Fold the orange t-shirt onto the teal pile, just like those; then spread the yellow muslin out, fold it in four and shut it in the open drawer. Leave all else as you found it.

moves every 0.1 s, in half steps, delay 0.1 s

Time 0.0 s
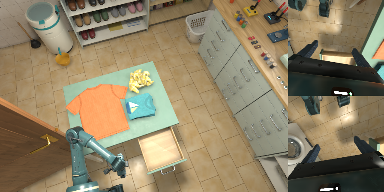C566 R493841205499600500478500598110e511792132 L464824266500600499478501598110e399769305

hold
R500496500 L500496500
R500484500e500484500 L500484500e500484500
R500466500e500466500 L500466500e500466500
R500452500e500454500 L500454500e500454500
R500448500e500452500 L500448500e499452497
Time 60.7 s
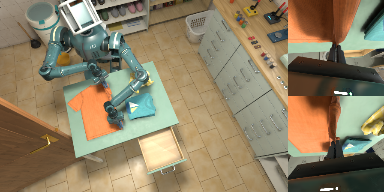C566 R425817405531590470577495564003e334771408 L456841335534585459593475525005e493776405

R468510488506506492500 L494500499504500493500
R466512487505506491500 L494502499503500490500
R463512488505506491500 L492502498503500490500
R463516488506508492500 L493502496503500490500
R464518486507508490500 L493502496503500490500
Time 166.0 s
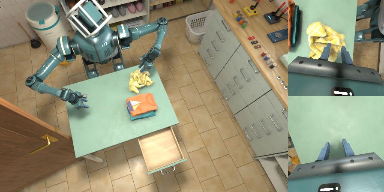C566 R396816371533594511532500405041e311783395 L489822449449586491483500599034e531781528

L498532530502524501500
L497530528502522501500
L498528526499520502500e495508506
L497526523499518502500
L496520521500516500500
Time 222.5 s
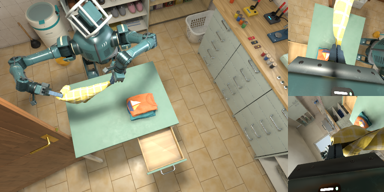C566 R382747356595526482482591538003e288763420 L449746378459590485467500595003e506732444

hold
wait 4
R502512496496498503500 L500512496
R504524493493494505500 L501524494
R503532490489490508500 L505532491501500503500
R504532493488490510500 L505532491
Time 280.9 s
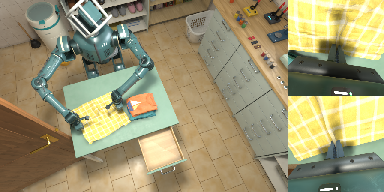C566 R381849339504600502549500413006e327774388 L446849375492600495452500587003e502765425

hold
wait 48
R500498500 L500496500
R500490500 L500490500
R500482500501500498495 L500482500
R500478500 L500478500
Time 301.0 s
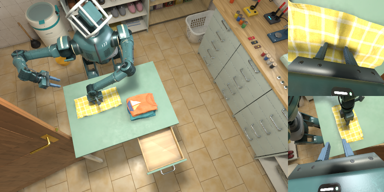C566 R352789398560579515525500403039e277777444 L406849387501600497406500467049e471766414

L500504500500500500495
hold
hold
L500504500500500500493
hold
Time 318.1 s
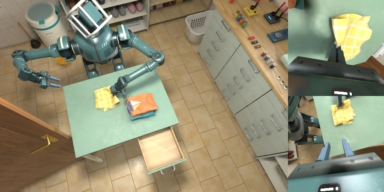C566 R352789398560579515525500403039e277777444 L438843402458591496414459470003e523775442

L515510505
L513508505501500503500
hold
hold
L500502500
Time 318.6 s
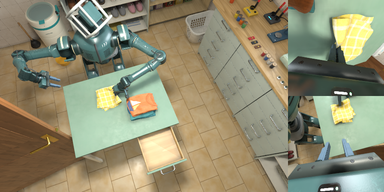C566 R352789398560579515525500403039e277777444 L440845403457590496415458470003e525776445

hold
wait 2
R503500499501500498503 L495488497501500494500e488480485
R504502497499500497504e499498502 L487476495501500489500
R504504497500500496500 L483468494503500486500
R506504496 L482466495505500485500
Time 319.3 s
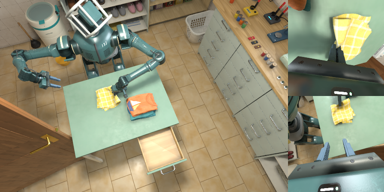C566 R352790398561578516525500403043e277777444 L438841402463593497412464469003e522772441

R507500495502500496500 L481460493504500484500
R506504496501500494504 L480458495505500482500
R506504496501502494500 L479456494505498482500
R506504496501502494500 L476452490505498482500e451452468
R507504495501500494500 L473450491506498483500
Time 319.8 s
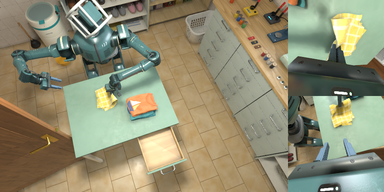C566 R354790397565574516524500403047e277777444 L433829400479598501408480467003e511761432

R507504495501500494504 L473446491507498481500
R509504496503500495500 L475444492505496480500
R509504496503500495503 L477442493505496480500
R510504494501500494500 L480438495505490485500
R510504494501500494503 L485432495506486492500
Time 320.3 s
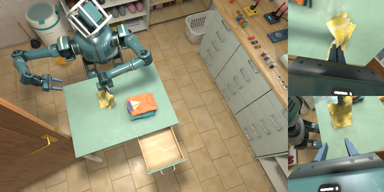C566 R357791395569570517524500403054e277777444 L426814398495600506408498462003e497750426

R510504494501500494500 L488424496505480498500
R510506494502500492500 L492420498506476501500
R509506496502500492500 L494426499507474504500
R510506494502500492505 L495434497506474505500
R510504494502500492500 L497446496504474504500
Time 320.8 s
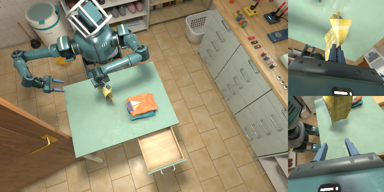C566 R359793394574565519524500403062e277777443 L424794397492599511418500443003e494741429

R510504494502502492503 L501460498504474504500
R510506494501502494500 L503470499506472505500
R510506494501500494503 L505472498505472507500
R512506495502500492500 L505476498505472507500
R512504495502500492503 L505478498505472507500
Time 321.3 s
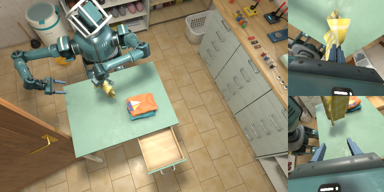C566 R362794392578559519523500403068e277777443 L425785397484598512435499424003e496738432

R510504494502500492500 L506480496505472507500
R510506494502500492500 L507482495504474506500
R510506494502500492500 L506484496504474504500
R510506494501500494505 L508484497506472505500
R510504494501500494500 L506486496504472506500
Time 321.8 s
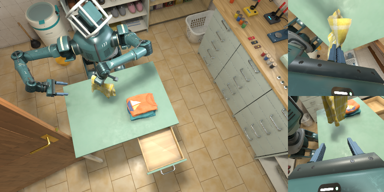C566 R365796391582554520523500403076e277776441 L426780396476596511457500410003e500737435

R510504494502500492503 L506488496503474508500
R509504496502500492500 L505488498503476508500
R509506496501500494500 L505488498502474505500
R509504496501500494500 L505490498500476504500e512488520
R510504494501502494504 L504490497501476507500
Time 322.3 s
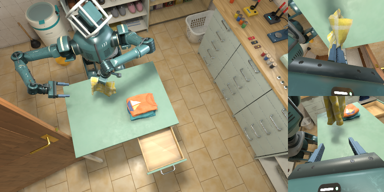C566 R367797389585548521524500403079e278776440 L428777395468594506480499402003e504735439

R510504494501502494500 L504492497501476507500
R509504496503500495500 L505492498500478504500
R506504496503500495500 L505492498500480504500
R506504496501500494504 L504494497502480505500
R507504495501500494500 L503496499502480505500
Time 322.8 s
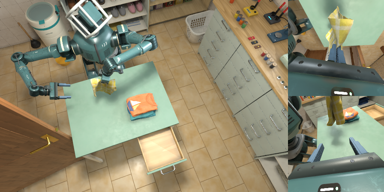C566 R370798388588542521523500403087e278777438 L429775394462593499500499400003e507734443

R507504495501500494500 L503496499500482504500
R506502496 L504496500500484504500
R505502498502500496503 L504496497500484504500
R505504498502500496500 L504496497500484504500
R504504497 L503498499501488503500
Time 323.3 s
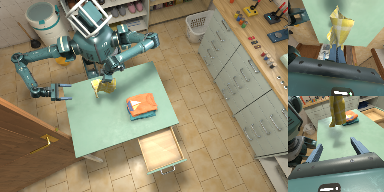C566 R371799387590538521523500403090e279777437 L430774394459591493516500401003e510733446

R504502497499500497500 L502500501499494502500
R501500498
hold
hold
hold
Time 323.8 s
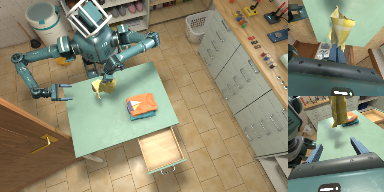C566 R372799387590537521523500403090e279777437 L430774394458591492519500402003e510733447

hold
hold
hold
hold
hold
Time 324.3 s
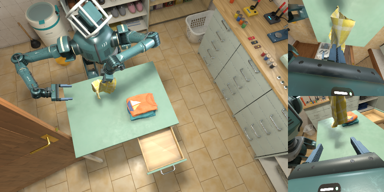C566 R372799387590537521523500403090e279777437 L430774394458591492519500402003e510733447

hold
hold
hold
hold
hold
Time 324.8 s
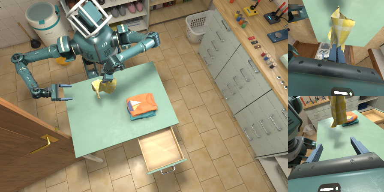C566 R372799387590537521523500403090e279777437 L430774394458591492519500402003e510733447

hold
hold
R512492495501500498503
R523486489503498495505
R530482484502498492500
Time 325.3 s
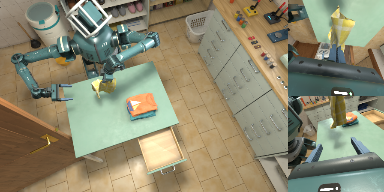C566 R374798385591536522523500403095e280776434 L430774394458591492519500402003e510733447

R535480484502500492504
R539478486503500490500
R543478486504498488504
R545480487504498488500
R547480490502498487504
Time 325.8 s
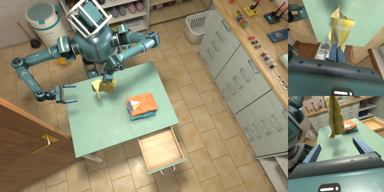C566 R385792382593526524525501403103e284776425 L430774394458591492519500402003e510733447

R550480494502498487500
R553482498502498487503
R552484504504498488500e519496471
R552486508504498488500e521496472
R553490511503498490500e522498471
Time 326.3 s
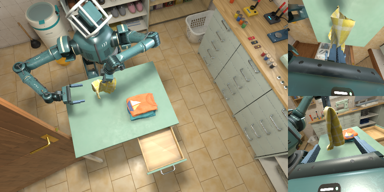C566 R399787382595515527527500404110e289775416 L430774394458591492519500402003e510733447

R555492512503498490500e522502471
R555492515502498492500
R553496515501500494500
R549498514
R545502514
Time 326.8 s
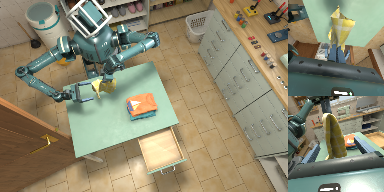C566 R413786385596509528528500404110e295776408 L430774394458591492519500402003e510733447

R543502513
R537502512
R533504510
R527504509
R515502505
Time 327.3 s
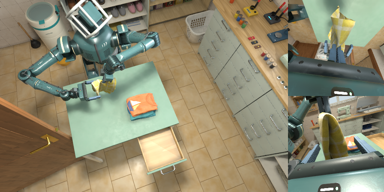C566 R423787388596509528528500404110e301776403 L430774394458591492519500402003e510733447

R505500503
hold
hold
R499500502500500500490
R499500502500500500480
R499500502
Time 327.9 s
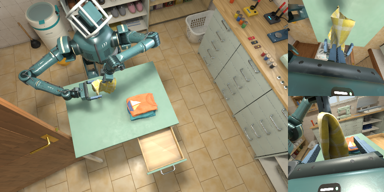C566 R423787389596509528528500404100e301777402 L430774394458591492519500402003e510733447

R498500504500500500480
hold
R498500504500500500488
R496502503
R495502502500500500489
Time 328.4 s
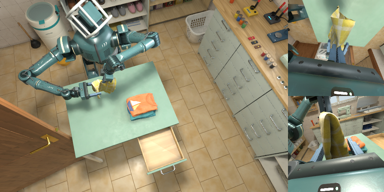C566 R423787390596509527528500404070e300777403 L430774394458591492519500402003e510733447

R495500502
R495500502500500500490
R493500501
R493500501500500500490
R493500501500500500490
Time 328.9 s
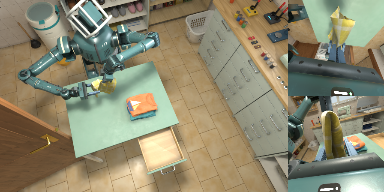C566 R421787390596509527528500404043e299777404 L430774394458591492519500402003e510733447

R495500502500500500490
R495500502500500500490
R493500501500498500490
R493500501
R495500502500500500490
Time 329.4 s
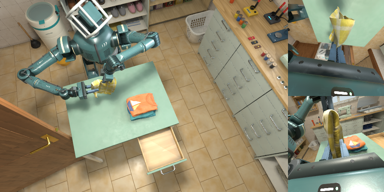C566 R419787390596509528528500404024e298777405 L430774394458591492519500402003e510733447

R495500502
R496500500
hold
hold
R500500500500500500493
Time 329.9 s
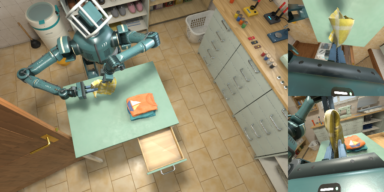C566 R419787391596509528528500404014e297777406 L430774394458591492519500402003e510733447

R500500500500500500493
hold
hold
hold
hold
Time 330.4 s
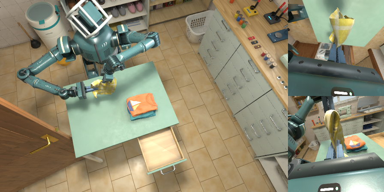C566 R419787391596509528528500404005e297777406 L430774394458591492519500402003e510733447

hold
hold
hold
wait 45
R502498501497500505500 L504500500499498506500
R502494501495500513500e506468496 L508500502495498513500
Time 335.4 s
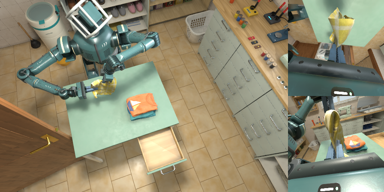C566 R419787391595511528528500404005e297776406 L430774394457590491519500402003e511734448

R505490503494500521500 L513502505494500521500
R505488503491500527500 L517502506491500527500
R507488504490500529500 L519502507490500529500
R507486504490500529500 L519502507490500529500
R508488502489500530500 L518506505489500530500
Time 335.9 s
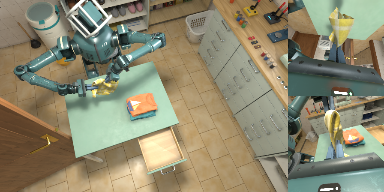C566 R420784391590535526528499404005e301762405 L435775395437576484520496402003e524744455

R510490503489500530500 L518506505489500530500
R510490503489502530500 L517508506489500530500
R510490503489502530500e535430502 L517508506489500530500
R510490503489500530500 L515510505489500530500
R512490504489500530500 L515512505489500530500
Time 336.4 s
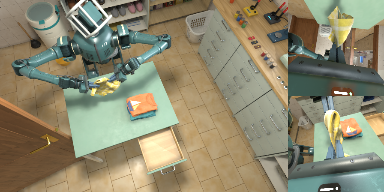C566 R423781392576562521529497404005e309745404 L439777397418553477522492403003e534759465

R512492506492500529500 L515512505490502529500
R512492506492500529500 L513512505490502529500
R513494505489500530500 L513514505489500530500
R513494505489500530500 L513514505491500531500
R513494505489500530500 L512514504489500530500
